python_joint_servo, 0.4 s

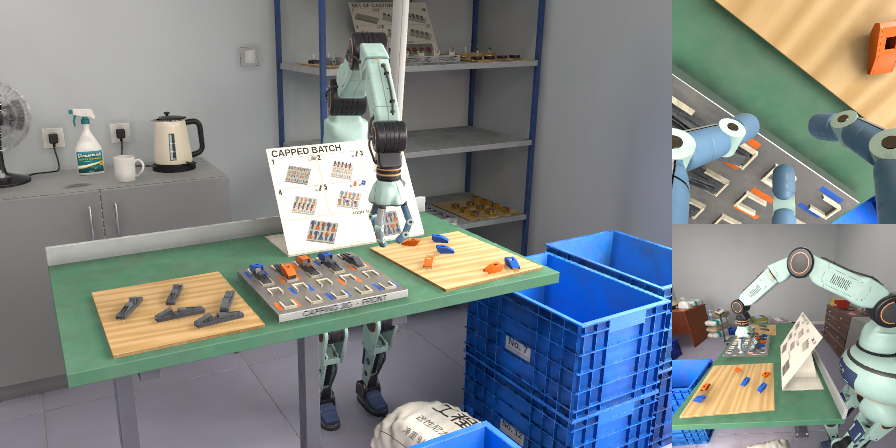R joints 16 54 68 1 52 -28, 600 -183 85, 0 -1 -100, 98 19 0, 41, tips 0 -29 147, 25 14 146, -25 14 147. Torso joints 311. Base. Camera 1990 -950 603, -87 39 -29, 42 91 -1
arm.servo_j([0.287, 0.950, 1.193, 0.022, 0.913, -0.488])
arm.gripper.move(0.041)
arm.move_thumb(0.000, -0.029, 0.147)
arm.move_index(0.025, 0.014, 0.146)
arm.move_middle(-0.025, 0.014, 0.147)
torso.move(0.311)
base.move(0.000, 0.000, 0.000)

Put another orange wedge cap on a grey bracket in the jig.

arm.servo_j([0.146, 1.006, 1.133, 0.009, 0.910, -0.452])
arm.move_index(0.025, 0.014, 0.147)
